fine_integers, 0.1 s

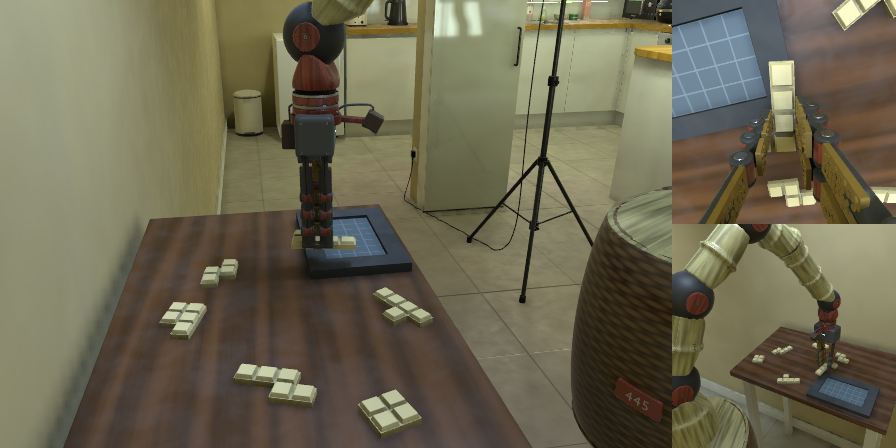R 437 -388 74, 1 1 -100, 55 83 1, 23. Camera 825 298 414, -48 -79 -39, -85 52 -1
43706,-38803,7390,9052,30027,121,2275

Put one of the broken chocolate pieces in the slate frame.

39715,-39237,6675,7211,30597,14,1482
